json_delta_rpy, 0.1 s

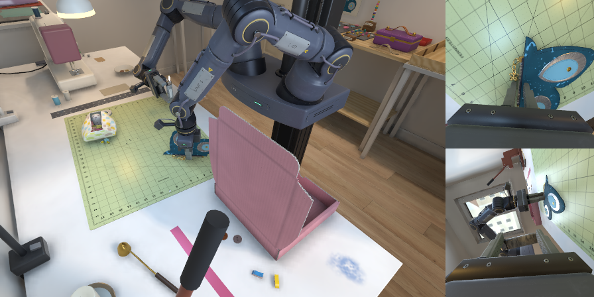R 400 -242 141, 0 100 0, -18 0 -98, 70. L 450 7 16, -7 -9 -99, -63 -76 11, 15. Base. Camera 768 610 621, -47 -60 -65, -80 60 2

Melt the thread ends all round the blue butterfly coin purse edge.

{"right": {"grip": 0.54}, "left": {"position": {"x": 0.0, "y": -0.1, "z": 0.0}, "rotation": {"roll": 0.6, "pitch": -0.1, "yaw": 0.0}, "grip": 0.00}}
